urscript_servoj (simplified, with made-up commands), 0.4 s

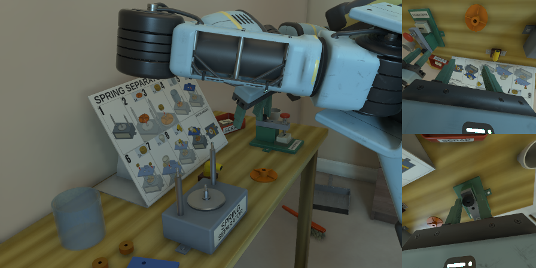R joints 107 23 -88 93 -97 89 65, 509 -75 91, 0 0 -100, 9 -100 0, 34. L joints 129 45 -104 141 -115 74 -78, 404 126 166, 43 -17 -89, 4 98 -17, 62. Torso joints 417. Base. Camera -155 798 493, 68 -62 -39, -69 -72 -4
right: servoj([1.8748, 0.3987, -1.5298, 1.6206, -1.6980, 1.5610, 1.1278])
right: rq_move(177)
left: servoj([2.2516, 0.7804, -1.8086, 2.4654, -2.0012, 1.2849, -1.3673])
left: rq_move(111)
set_torso([0.417])
set_base([0.000, 0.000, 0.0000])

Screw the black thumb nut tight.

right: servoj([1.9006, 0.3952, -1.5716, 1.6153, -1.6739, 1.5338, 0.2280])
left: servoj([2.2461, 0.7799, -1.8124, 2.4641, -2.0069, 1.2829, -1.3666])
set_torso([0.418])
set_base([0.000, 0.000, 0.0003])
